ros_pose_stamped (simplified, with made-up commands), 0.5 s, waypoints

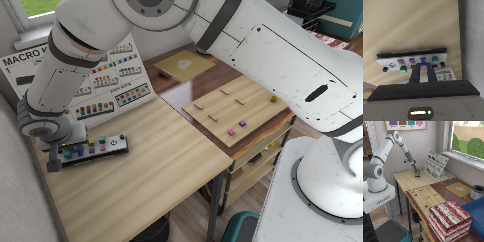R 697 157 64, 29 -27 -92, 70 71 1, 17. Base. Camera 202 366 577, 37 -61 -70, -87 -49 -4
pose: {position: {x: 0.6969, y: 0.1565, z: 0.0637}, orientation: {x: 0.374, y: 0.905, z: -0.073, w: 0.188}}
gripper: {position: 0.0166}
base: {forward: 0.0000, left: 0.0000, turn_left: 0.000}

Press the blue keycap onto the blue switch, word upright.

pose: {position: {x: 0.6966, y: 0.1556, z: 0.0513}, orientation: {x: 0.374, y: 0.905, z: -0.073, w: 0.188}}
gripper: {position: 0.0000}
base: {forward: 0.0001, left: -0.0001, turn_left: 0.000}
